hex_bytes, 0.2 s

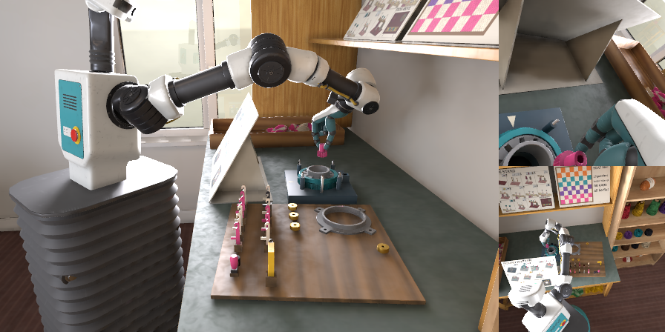R 226 332 1094, 0 100 1, -67 -1 74, 4, tips 14 34 124, 15 61 125, 7 45 63, -10 43 55, -22 42 51. Base. Camera 477, -1 34 94, 100 2 0

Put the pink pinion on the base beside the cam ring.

91E7A17FD7FD80B51FFFF800800800800800800800800800800800800800800800800800800
